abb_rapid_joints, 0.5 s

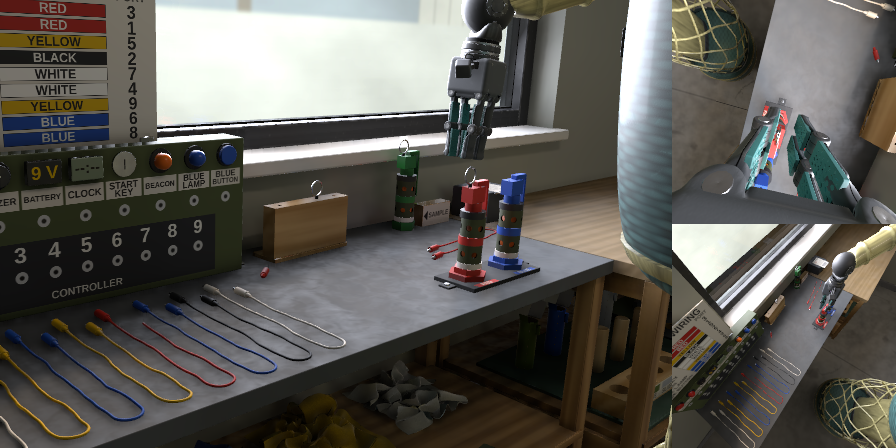R joints 135 76 31 127 -87 -66 -34, 544 -389 245, 3 12 -99, 98 -20 0, 22. Torso joints 844. Base. Camera 5 784 423, 54 -80 -24, -82 -57 5
MoveAbsJ [135.0,75.7,30.9,127.2,-86.8,-66.0,-33.8], vmax, fine, tool0;
g_MoveTo 22.0;
Set_torso [844.3];
Set_base [0.0,0.0,0.0];

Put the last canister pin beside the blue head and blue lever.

MoveAbsJ [128.6,65.7,34.2,118.8,-82.2,-61.6,-36.4], vmax, fine, tool0;
Set_base [0.0,0.1,0.0];
